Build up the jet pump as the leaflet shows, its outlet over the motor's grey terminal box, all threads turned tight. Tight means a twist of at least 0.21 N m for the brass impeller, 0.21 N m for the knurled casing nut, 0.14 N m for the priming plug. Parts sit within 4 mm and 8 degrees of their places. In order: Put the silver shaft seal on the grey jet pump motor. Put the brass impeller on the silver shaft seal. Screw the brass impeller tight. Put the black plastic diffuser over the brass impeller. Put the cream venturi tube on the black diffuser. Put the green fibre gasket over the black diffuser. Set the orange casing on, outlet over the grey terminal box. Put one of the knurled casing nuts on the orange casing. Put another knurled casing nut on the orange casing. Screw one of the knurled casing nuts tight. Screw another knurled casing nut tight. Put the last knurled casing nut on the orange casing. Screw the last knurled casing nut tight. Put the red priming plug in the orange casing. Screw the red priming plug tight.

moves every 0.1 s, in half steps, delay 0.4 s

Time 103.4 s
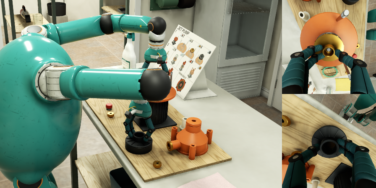C524 R506686566500600500417500556041t500471645i512528646m488529646e513604496 L520654621500600500401500487030t500524645i512474647m488481646e468608674

R500428502 L423532577500438502500t500519501i500484500m500486501e441504594
R502402502 L415536582500434502500i500488499m500489500
R502382500500502500500 L416540584500434502500t500506500m500492500
R500374500 L429542590500430500500t500503499
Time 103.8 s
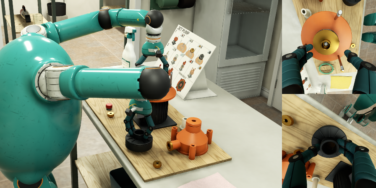C524 R506682566500600500416500555039t500472645i512527646m488529646e512602496 L515647624501600500403501475091t500553646i512446647m488445646e465602679

R501374504e480454499 L448544599500428500500
R507376517498502500500e491452520 L484542606500428502500
R512384539 L515540609500430502500
R521412572498502502500 L535542610502432502500
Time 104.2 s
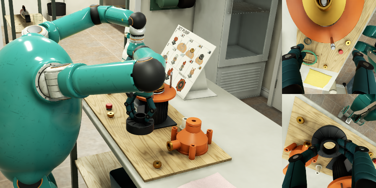C524 R506662566500600500417500555039t500472645i512527646m488529646e507594493 L498655641500600501425501433126t500573646i512426647m488428647e451604699

R527436599500502500500 L543538609502434500500
R532462615500502500500 L545540606502436498500
R533478622e525480622 L541544599502438498500
R533486622500502500500e515484623 L529548570502446500500
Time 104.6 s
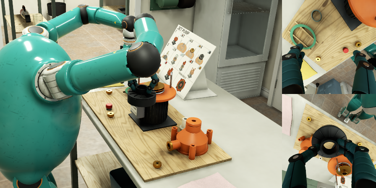C524 R507635570500600500417500556039t500472645i512527646m488529646e505584496 L493664664499600500470500405126t500574646i512425646m488426647e436608711

R533490622e507492622 L518550540502456500500
R532510617502502498500 L508540515502472498500
R528534603 L503524504502486498500
R518556562 L500510498
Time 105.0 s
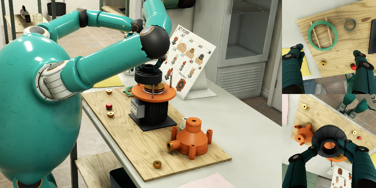C524 R513625593499600500418499557039t500472645i512527646m488529646e512579520 L503673686499600501518501402126t500575646i512425646m488426647e433612713

R509566521
R504552499
R502530498 L500500498
R500512500
